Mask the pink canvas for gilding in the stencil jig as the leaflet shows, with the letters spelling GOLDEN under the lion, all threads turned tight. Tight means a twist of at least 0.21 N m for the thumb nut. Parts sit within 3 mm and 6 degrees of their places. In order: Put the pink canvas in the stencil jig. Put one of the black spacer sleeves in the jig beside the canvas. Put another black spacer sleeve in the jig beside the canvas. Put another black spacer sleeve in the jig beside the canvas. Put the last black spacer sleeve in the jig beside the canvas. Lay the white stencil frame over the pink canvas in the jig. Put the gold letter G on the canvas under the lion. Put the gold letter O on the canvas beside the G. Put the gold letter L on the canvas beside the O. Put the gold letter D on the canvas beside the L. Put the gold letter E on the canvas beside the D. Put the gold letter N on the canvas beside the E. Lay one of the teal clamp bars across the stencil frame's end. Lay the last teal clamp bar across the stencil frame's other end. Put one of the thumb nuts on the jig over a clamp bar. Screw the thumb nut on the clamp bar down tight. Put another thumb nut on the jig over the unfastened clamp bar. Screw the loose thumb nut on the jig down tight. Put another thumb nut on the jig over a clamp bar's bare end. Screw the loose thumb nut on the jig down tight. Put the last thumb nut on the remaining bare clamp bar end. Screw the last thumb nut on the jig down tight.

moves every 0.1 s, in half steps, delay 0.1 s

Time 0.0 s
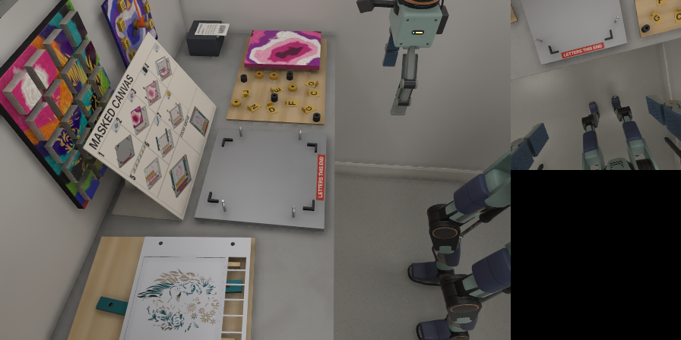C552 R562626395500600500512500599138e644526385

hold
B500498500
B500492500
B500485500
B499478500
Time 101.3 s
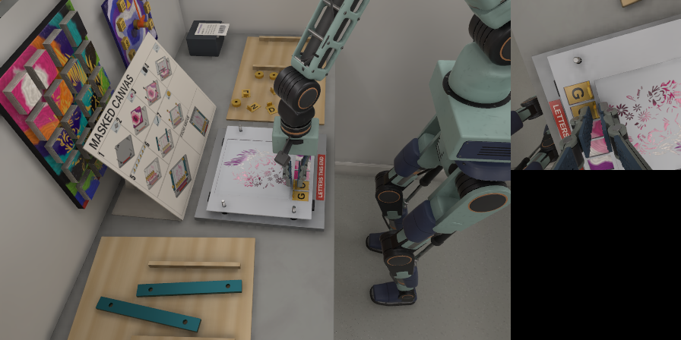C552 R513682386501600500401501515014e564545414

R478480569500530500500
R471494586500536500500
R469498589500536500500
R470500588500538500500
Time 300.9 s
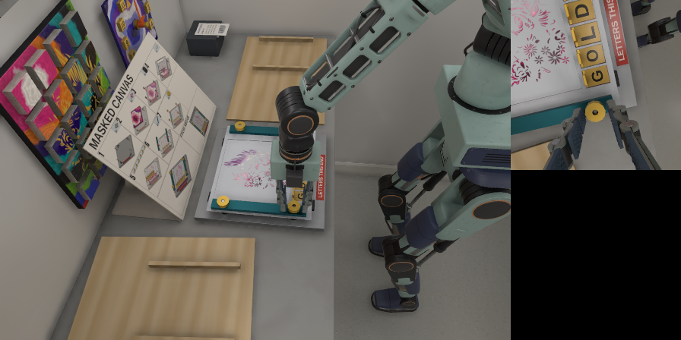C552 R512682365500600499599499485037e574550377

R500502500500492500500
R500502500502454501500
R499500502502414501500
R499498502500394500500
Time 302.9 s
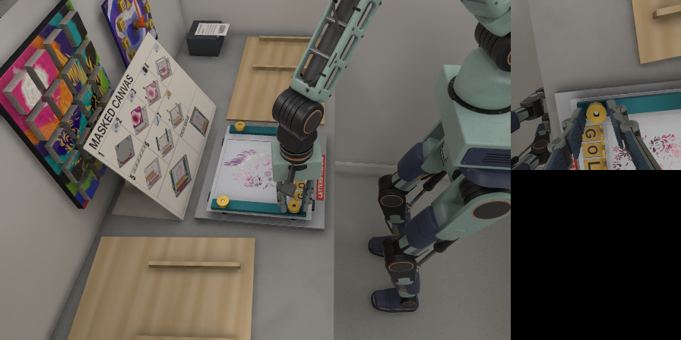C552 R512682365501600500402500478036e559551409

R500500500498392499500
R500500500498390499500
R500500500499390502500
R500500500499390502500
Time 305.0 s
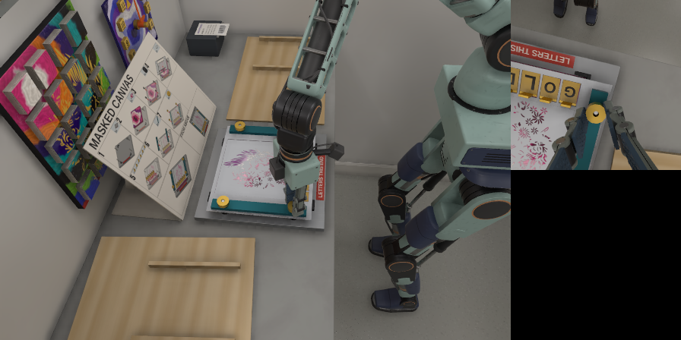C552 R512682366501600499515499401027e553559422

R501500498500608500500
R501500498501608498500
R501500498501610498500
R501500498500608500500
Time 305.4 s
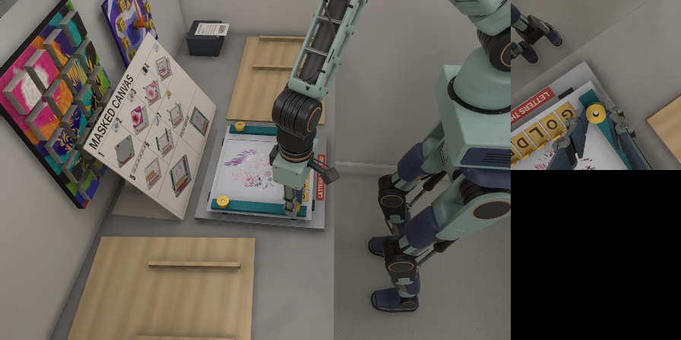C552 R512682366501600499439500421027e556554415

R501500498500610500500
R500500500501610498500
R500500500501610498500
R503500499501606498500
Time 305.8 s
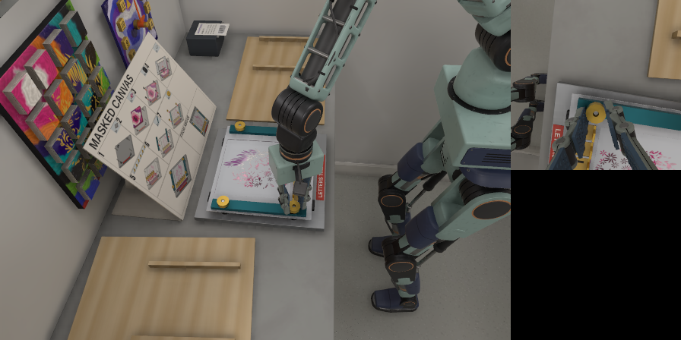C552 R512682366500600499400500491027e560551407

R503500499501608498500
R503500499501608498500
R503500499501610498500
R503500499501608498500
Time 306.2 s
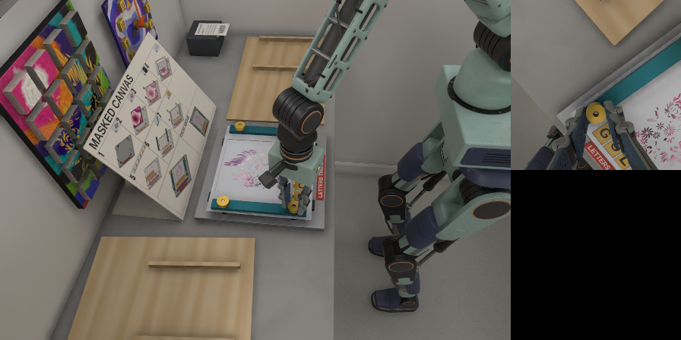C552 R512682366500600499426500567027e563549400

R503500499501608498500
R503500499499608497500
R503498499499608497500
R503498499499608497500
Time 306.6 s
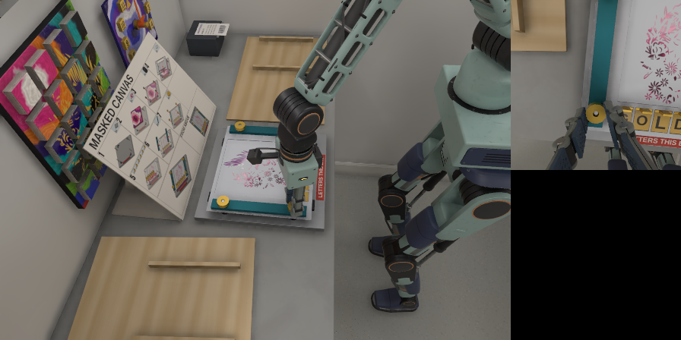C552 R512682366500600499497501600027e567548392

R503498499501610498500
R503498499501608498500
R503498499501608498500
R503498499501608498500
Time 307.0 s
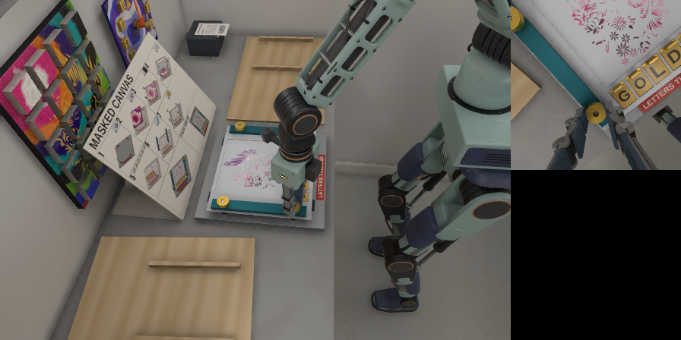C552 R512682366500600499571500571027e570548385

R501498498501610498500
R501498498501610498500
R501498498501602498510
R501498498501564498509
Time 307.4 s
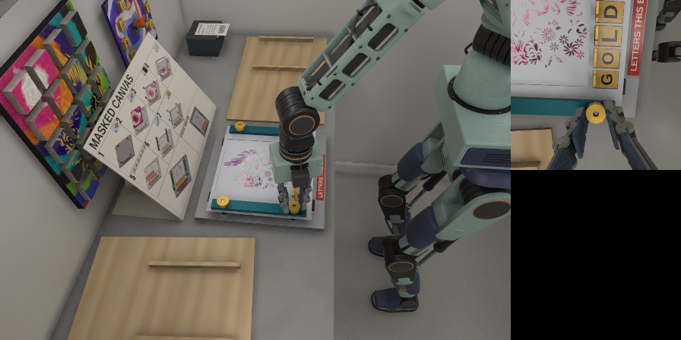C552 R512682366500600499600500498027e573550378

hold
R501498498500502500500
hold
hold
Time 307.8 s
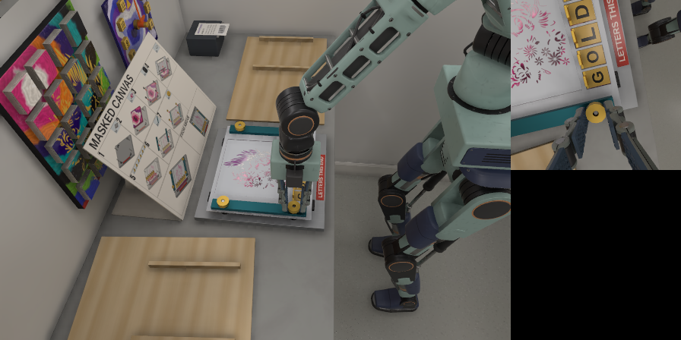C552 R512682365500600499599500488036e573550377

hold
hold
R500500500500492500500
R500500500500454500500
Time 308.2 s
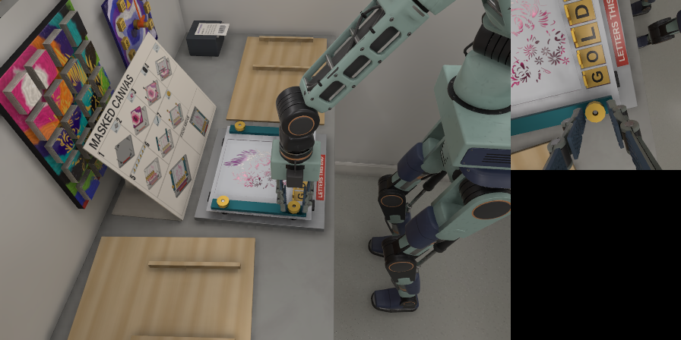C552 R512682365501600499600499490036e573550377

R500500500500414500500
R499500502500394500500
R499500502499390502500
R500500500497390501500
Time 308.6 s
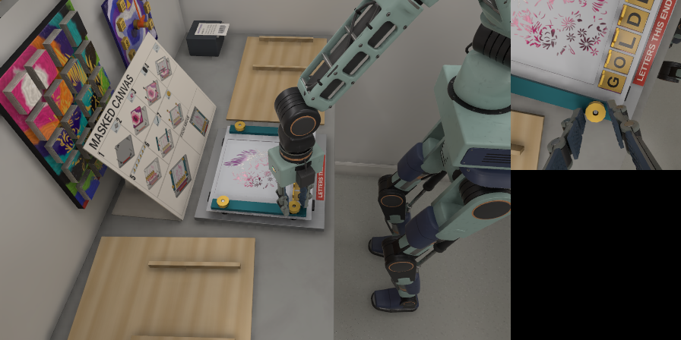C552 R512682365500600500581500559036e570549384

R502500501500392500500
R500500500500392500500
R500500500500392500500
R500500500500390500500
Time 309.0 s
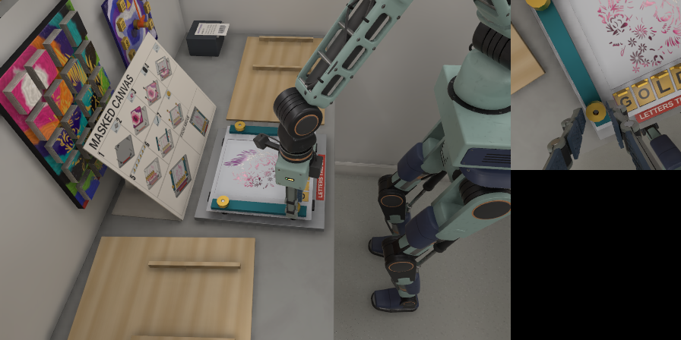C552 R512682366501600500512500599036e567548391

R500500500498392499500
R500500500497392501500
R500500500499390502500
R500500500500390500500
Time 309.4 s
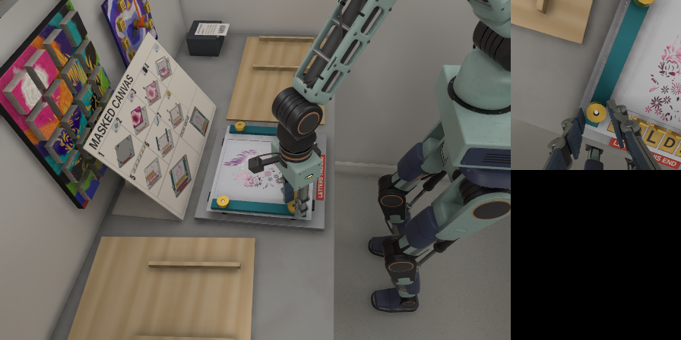C552 R512682366500600499436501576036e564549398

R500502500500390500500
R500502500500390500500
R502500501500390500500
R500500500499392502500
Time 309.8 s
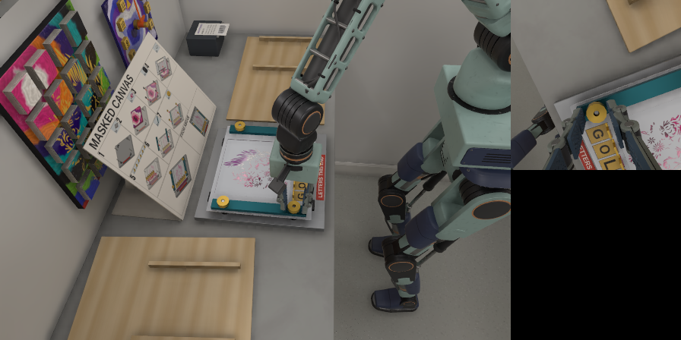C552 R512682365501600500400501504036e560550406

R500500500498392499500
R500500500500390500500
R500500500499390502500
R502502501500392500500
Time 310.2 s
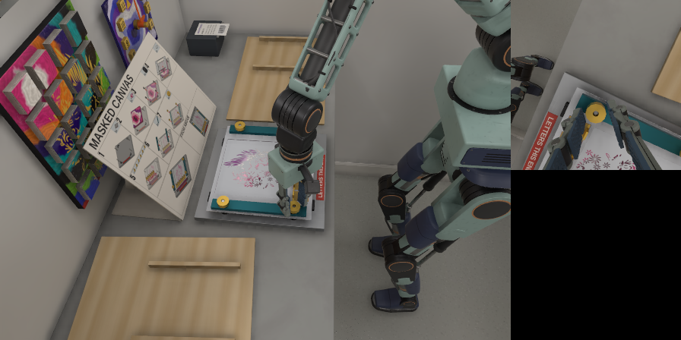C552 R512682365500600499429500430036e557553413

R500500500500392500500
R498500499498390499500
R500500500498390499500
R500502500500392500500
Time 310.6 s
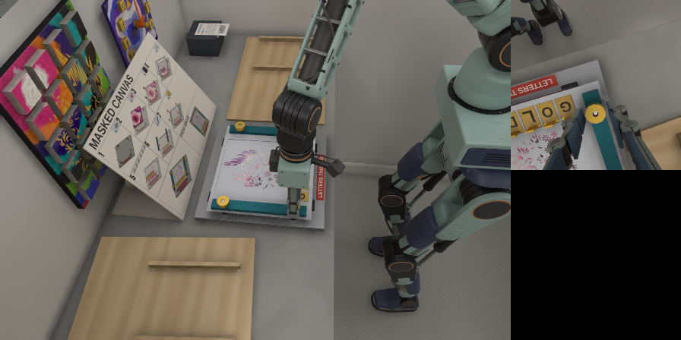C552 R512682366501600499503499400036e553558421

R500500500499390502500
R500500500499390502500
R502500501500398500484
R501502498500438500500
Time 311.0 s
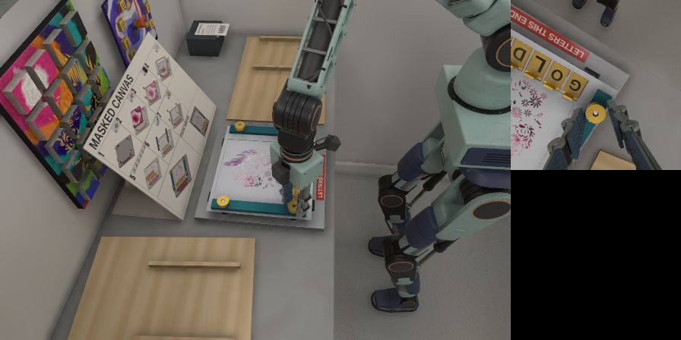C552 R512682366500600500574500433036e550563428

R500502500498478499500
R501502498498496499500
hold
hold
hold
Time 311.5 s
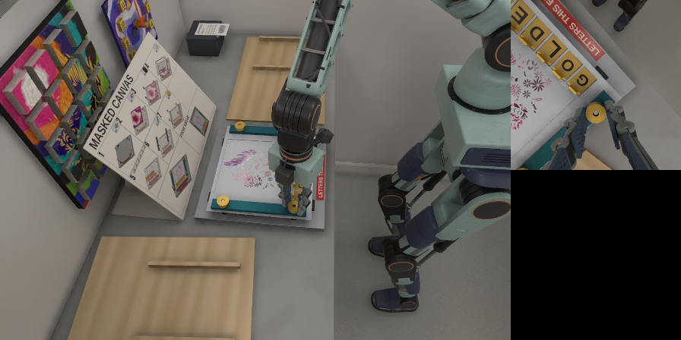C552 R512682366500600499580499441029e550564429

hold
R501502498500546500500
R501502498500592500500
R503502499501608498500
R503502499501610498500e511480471
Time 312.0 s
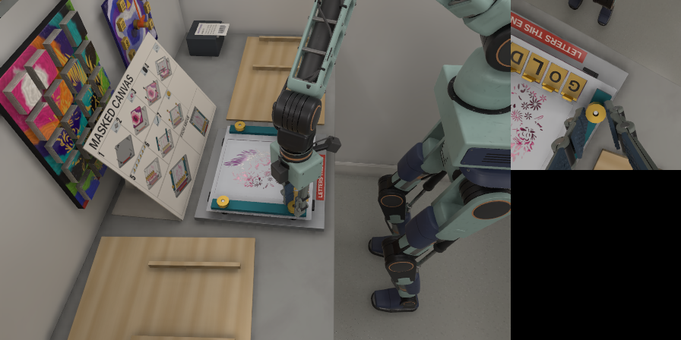C552 R512682366501600499539499408027e552560424

R501500498501610498500
R501500498501610498500
R501500498500610500492
R501500498502610501500
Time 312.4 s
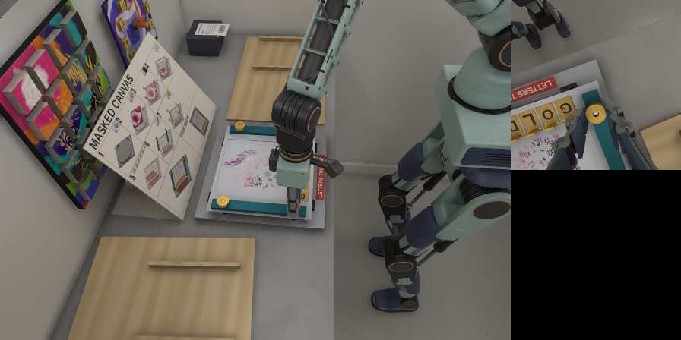C552 R512682366501600499459499409027e555556418

R500500500501610498500
R500500500501610498500
R502500501501610498500
R502500501503610499500
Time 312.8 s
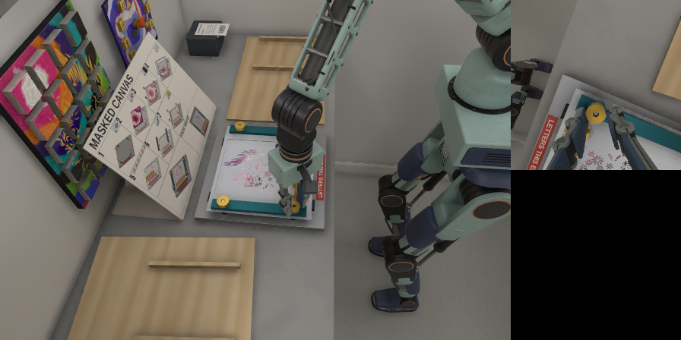C552 R512682366500600499405500469027e558552410

R502500501501608498500
R502500501501608498500
R502498501501610498500
R503498499501610498500
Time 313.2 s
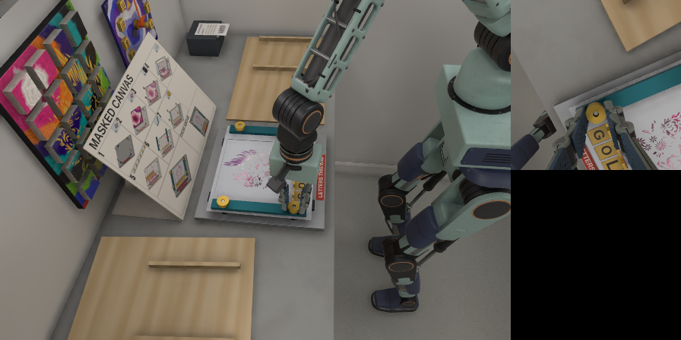C552 R512683366500600499412500548027e562549402

R503498499501610498500
R503498499501608498500
R503498499499608497500
R503498499499610497500
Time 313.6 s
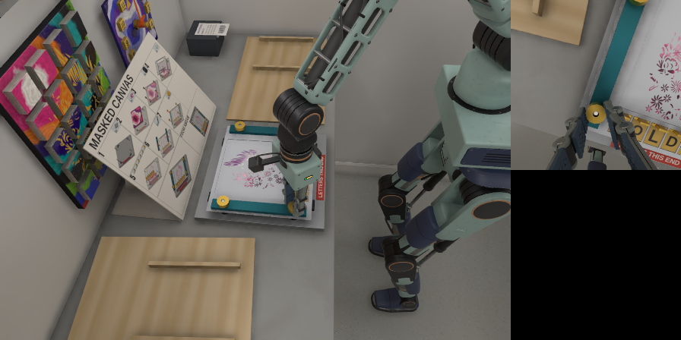C552 R512683366500600499475501597027e565548395

R503498499501610498500
R503498499501610498500
R503498499501610498500
R503498499501608498500
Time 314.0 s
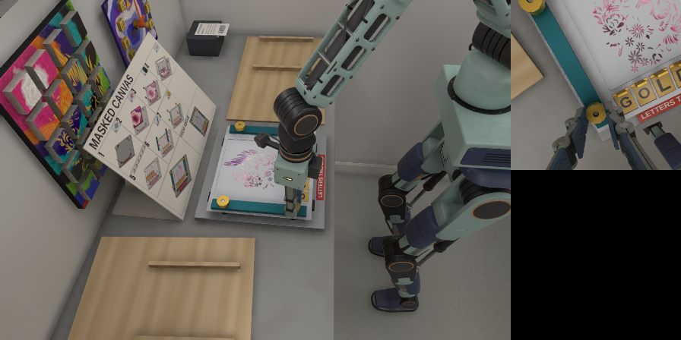C552 R512683366500600499554501584027e569548387

R503498499501610498500
R503498499501610498500
R503498499501610498500
R501498498501600498510
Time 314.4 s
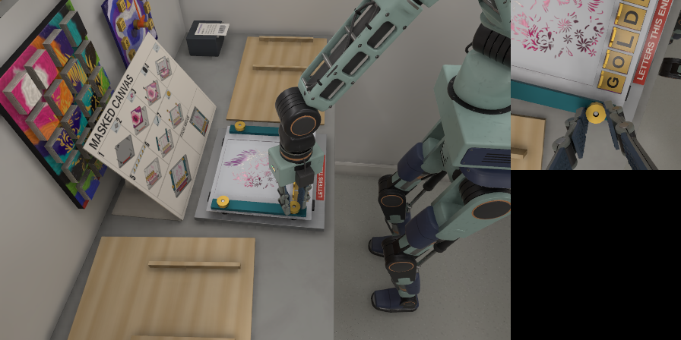C552 R512683366500600499598500517027e572549380

R501498498501564498509
hold
R501500503500504500500
R500500500500492500500
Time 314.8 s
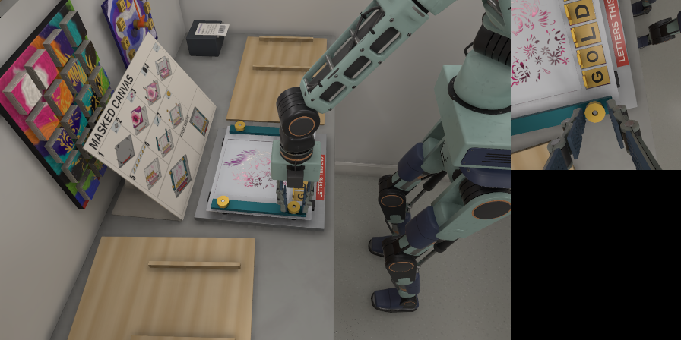C552 R512682366500600499599500488036e573550377

R500500500500454500500
R500500500500412500500
R499500502500394500500
R500500500500390500500
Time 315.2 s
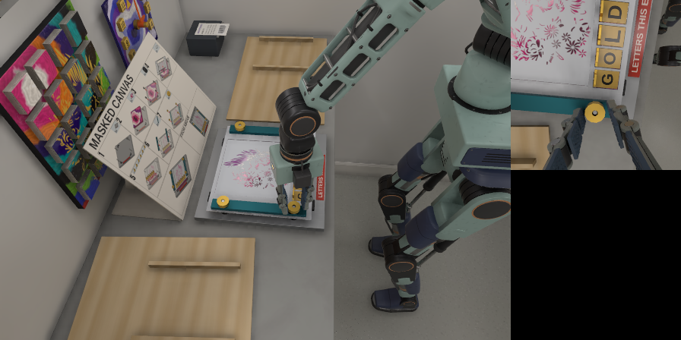C552 R512682366501600500591500542036e571549382

R500500500500392500500
R500500500497392501500
R500500500497390501500
R500500500500390500500
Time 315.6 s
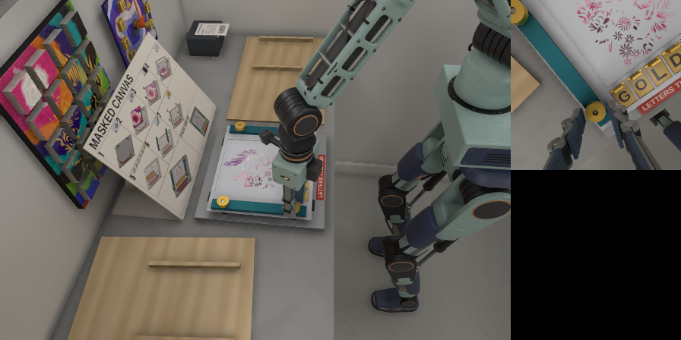C552 R512682366500600499532501595036e568548390

R500500500500390500500
R500500500500390500500
R500500500500392500500
R500500500500392500500
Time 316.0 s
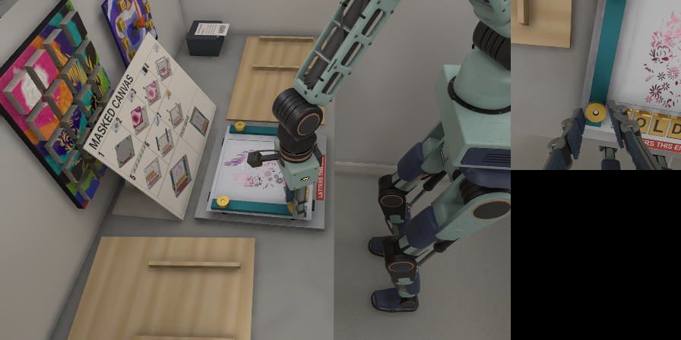C552 R512682366501600500451500587036e564549396

R500500500497392501500
R500500500497390501500
R500500500500390500500
R500502500500390500500
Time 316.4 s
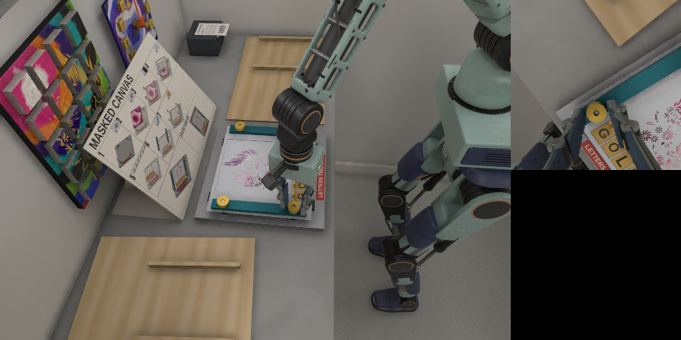C552 R512682366501600499403501524036e561550404

R500502500500390500500
R500500500500392500500
R500498500499390502500
R500500500497390501500
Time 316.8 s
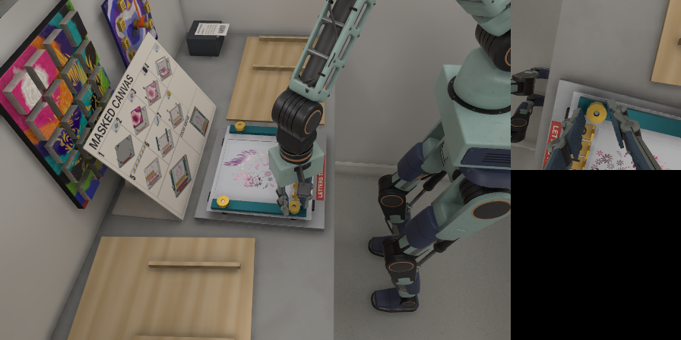C552 R512682365500600500416500446036e558553412

R502502501500390500500
R500500500500392500500
R500500500500390500500
R500500500499390502500
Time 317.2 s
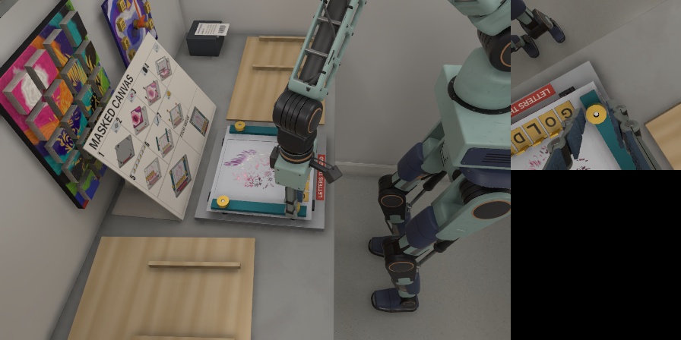C552 R512682366501600500483500401036e554557419

R500502500498390499500
R500502500498392499500
R500500500500392500500
R500500500499398502484
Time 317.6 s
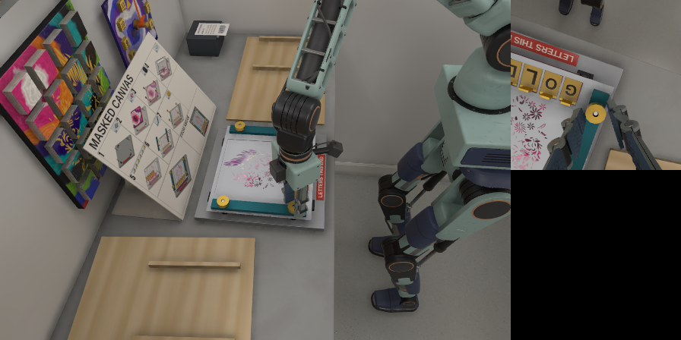C552 R512682366501600500560499420036e551562426

R501502498499434502500
R500502500
hold
hold
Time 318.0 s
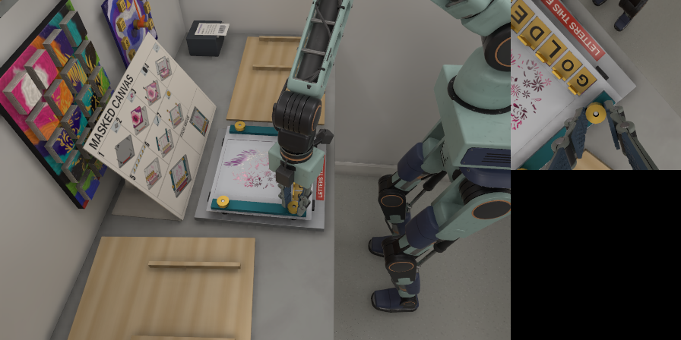C552 R512682366500600499580500441028e550564429

hold
hold
R501500498501544498500
R501500498501590498500
R501500498500608500500e512480474
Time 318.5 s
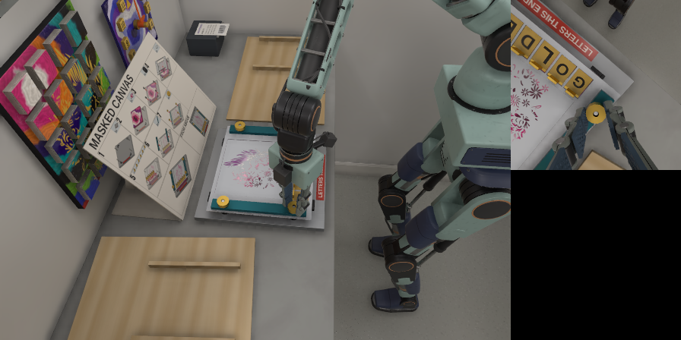C552 R512683366501600500558499418027e551562426

R501500498500608500500
R501500498500608500500
R501500498500610500500
R501500498501608498500
